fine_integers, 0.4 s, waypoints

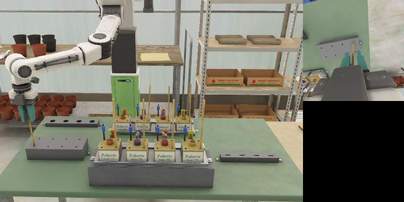R 876 -274 191, 0 0 -100, 1 -100 0, 23. Base. Camera 1903 263 738, -91 -3 -41, -4 100 0
87575,-27391,19139,-31389,-131,11,2340,0,0,0

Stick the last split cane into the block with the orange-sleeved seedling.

87603,-27383,19197,-31399,-135,8,0,-2,-17,0
